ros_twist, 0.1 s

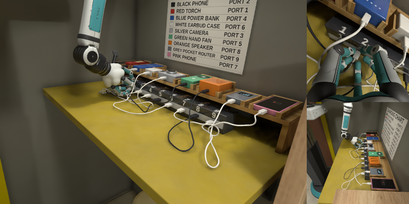R 549 90 40, 80 13 -59, -18 -88 -43, 31, tips 0 -23 146, 22 -7 147, 13 18 147, -14 20 146, -22 -8 146. Base. Camera 38 -675 300, 62 71 -34, 77 -64 5

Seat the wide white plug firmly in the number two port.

twist: {linear: {x: 0.005, y: 0.006, z: 0.000}, angular: {x: -0.10, y: -0.08, z: -0.07}}
gripper: {position: 0.027}
thumb: {thumb_x: 0.000, thumb_y: 0.000, thumb_z: 0.000}
index: {index_x: 0.010, index_y: 0.002, index_z: 0.013}
middle: {middle_x: 0.007, middle_y: 0.011, middle_z: 0.013}
ring: {ring_x: -0.002, ring_y: 0.008, ring_z: 0.011}
little: {little_x: -0.015, little_y: -0.007, little_z: 0.009}
cmd_vel: {linear: {x: 0.000, y: 0.000}, angular: {z: 0.00}}
